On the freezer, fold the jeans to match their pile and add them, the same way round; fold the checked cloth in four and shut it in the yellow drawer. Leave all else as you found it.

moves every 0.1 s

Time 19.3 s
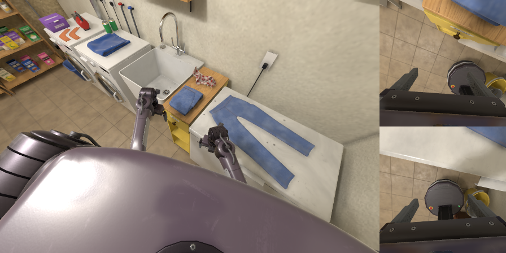C562 R532681309500600500594500466110e556626221 L449678362500600500594500466110e451624272 E520561

R501499499 L501499499
hold
B502499497
R500500498 B503498495
L501499499 B504497492
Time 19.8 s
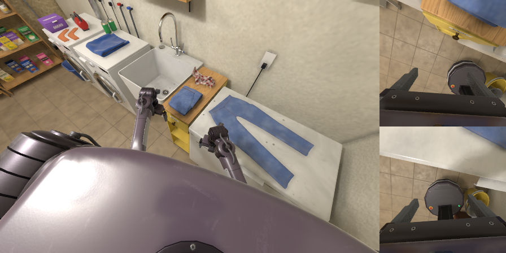C562 R532681309500600500594500466110e556626222 L450678363500600500594500466110e451624272 E520561

B506496490
B507495489
B508494488
B508494487
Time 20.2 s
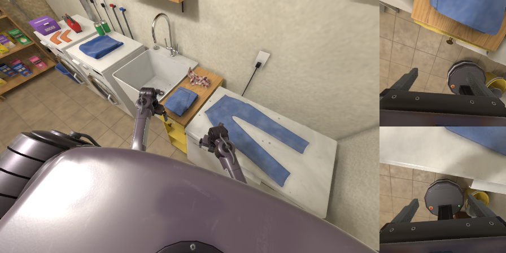C562 R532682309500600500594500466110e556626221 L449678363500600500594500466110e451624272 E520561

B508494486
B507495486
B507495487
B507495489
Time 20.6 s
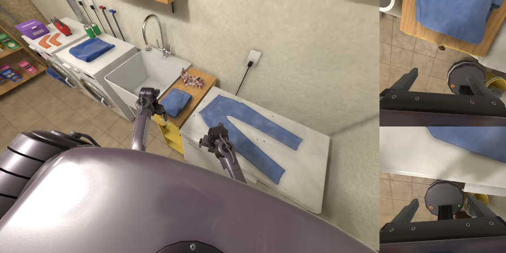C562 R532681309500600500594500466110e556626221 L449678362500600500594500466110e450624271 E520561

B506496491
B505497492
B503498494
hold
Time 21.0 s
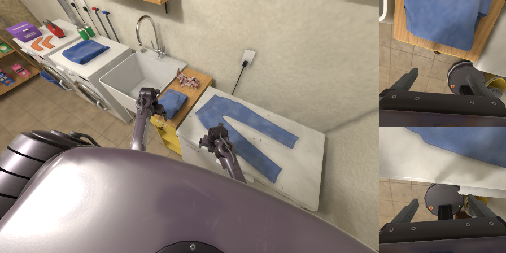C562 R531682309500600500594500466110e555626221 L449678362500600500594500466110e450624271 E520561

hold
hold
hold
hold
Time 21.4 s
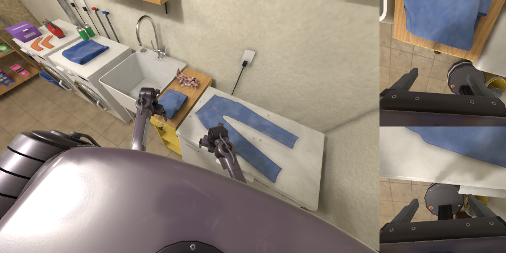C562 R532681309500600500594500466110e556626222 L449678362500600500594500466110e451624272 E520561

hold
hold
hold
L500499498
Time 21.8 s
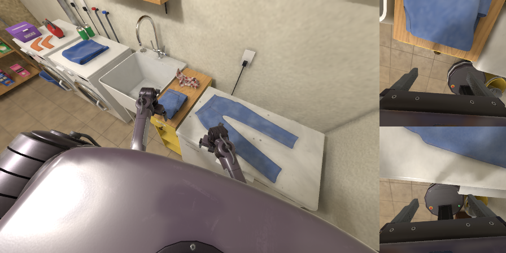C562 R532681309500600500594500466110e556626221 L449678362500600500594500466110e451624272 E520561

hold
hold
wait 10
E493498
E471492
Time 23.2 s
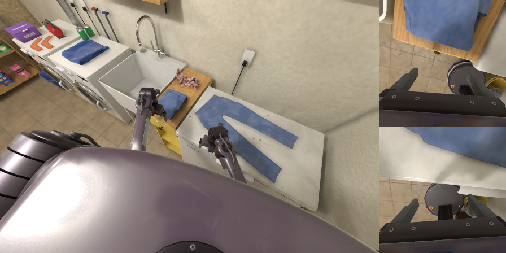C562 R531682309500600500594500466110e556626222 L449678362500600500594500466110e450624271 E520561

E444485
E426480
E430482
E454488
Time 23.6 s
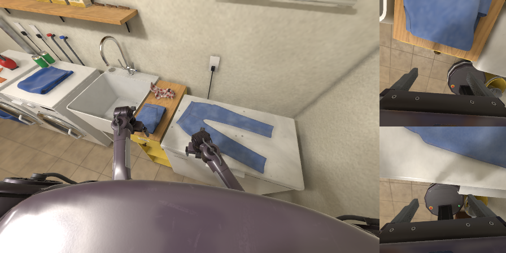C557 R511683313500600500600500492110e557627235 L417680343500600500600500492110e443625256 E505557

hold
hold
hold
hold
hold
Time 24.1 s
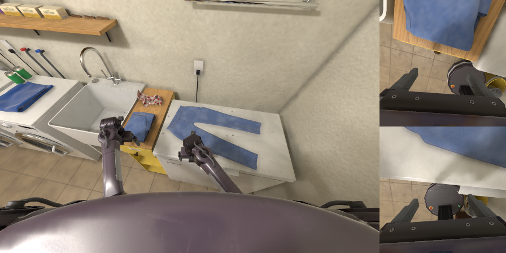C556 R504683313500600500600500500110e557627239 L409680335500600500600500500110e441626251 E500556

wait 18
E497500
E481501
E453503
E419505
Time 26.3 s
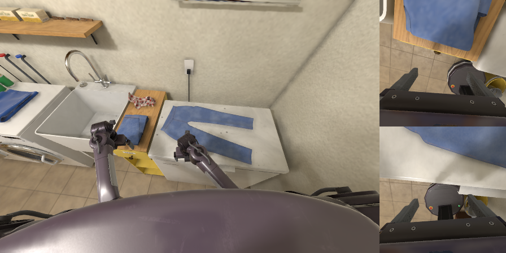C557 R495683313500600500599500512110e556627246 L398680324500600500599500511110e440626244 E493556

E390507
E369509
E361509
E366509
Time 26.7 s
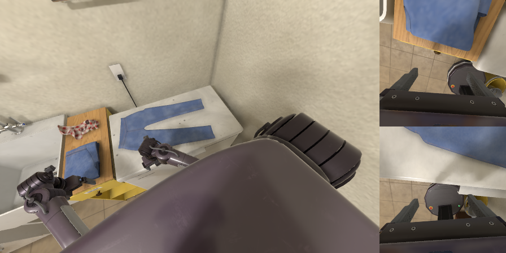C559 R454682298500600500578500562110e541626273 L365679256500600500578500562110e444625209 E461559

E385508
E415506
E450503
hold
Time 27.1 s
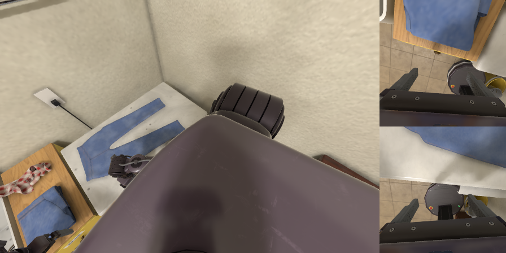C560 R434682278500600500551500586110e525626285 L366679207500600500551500586110e456625191 E441560

hold
hold
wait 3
E503500
E519499
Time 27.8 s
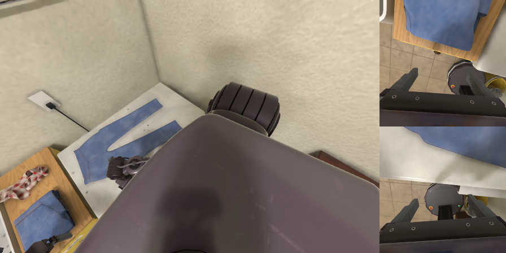C560 R434682277500600500550500587110e524626285 L367679205500600500550500587110e456625190 E440560

E547497
E580495
E610493
E631491
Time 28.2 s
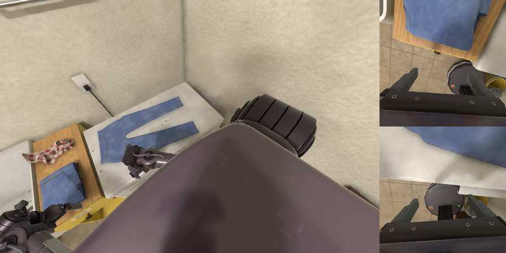C559 R449682294500600500573500569110e538626276 L364679244500600500573500569110e446625205 E457559

E639491
E633491
E615492
E585494
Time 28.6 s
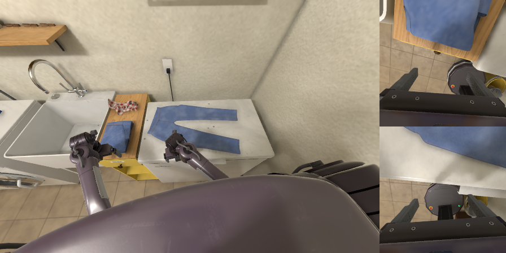C557 R490683313500600500598500518110e555627249 L392680318500600500598500518110e439626240 E490557

E550497
hold
hold
hold
